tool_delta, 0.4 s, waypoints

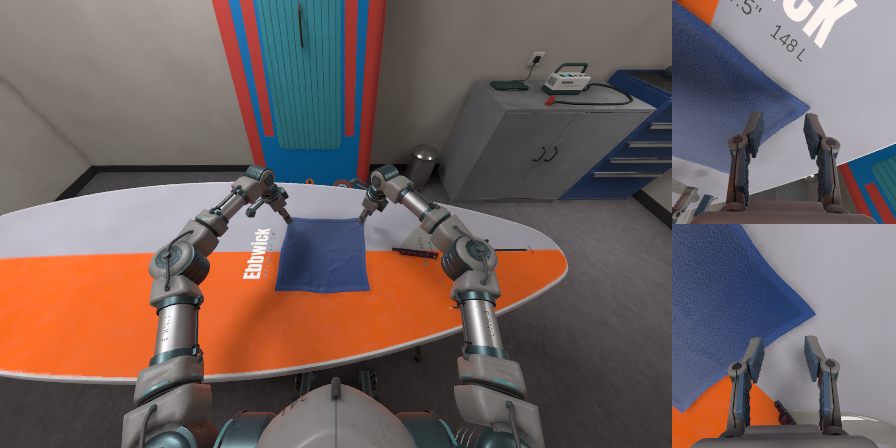R 115 661 560, -16 98 12, 60 0 80, 47. L -197 662 564, 16 98 12, -60 -1 80, 47. Base. Head 0 51. Camera 1588, 0 78 62, 100 0 0

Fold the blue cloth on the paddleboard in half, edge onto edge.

R520512547497505516499 L480511548497494484499 B500500500
